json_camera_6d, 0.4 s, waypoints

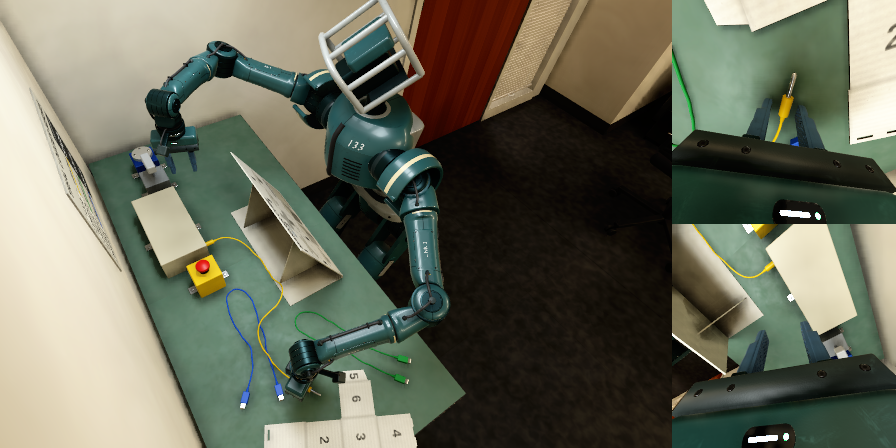R -427 -159 1111, -6 63 78, -97 15 -20, 46. L -82 420 1032, -7 61 79, -44 69 -58, 34. Base. Camera 1089, 6 -62 -79
{"right": {"position": [-0.427, -0.159, 1.111], "rotation": [0.237, 0.767, -0.597, -0.969, 0.147, -0.197], "gripper": 0.046}, "left": {"position": [-0.082, 0.420, 1.032], "rotation": [0.897, 0.382, -0.224, -0.438, 0.691, -0.575], "gripper": 0.034}, "base": [0.000, 0.000, 0.000]}

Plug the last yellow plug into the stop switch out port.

{"right": {"position": [-0.427, -0.159, 1.111], "rotation": [0.237, 0.767, -0.597, -0.969, 0.147, -0.197], "gripper": 0.046}, "left": {"position": [-0.083, 0.423, 1.036], "rotation": [0.897, 0.382, -0.223, -0.437, 0.691, -0.576], "gripper": 0.034}, "base": [0.000, 0.000, 0.000]}
